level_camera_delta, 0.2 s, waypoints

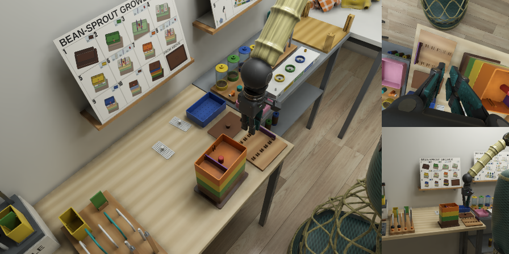R 136 790 642, 0 100 0, -69 0 -73, 14. Base. Camera 1767, -6 77 63, 100 8 0

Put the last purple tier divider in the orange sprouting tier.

R550561556501495496500 B500500499
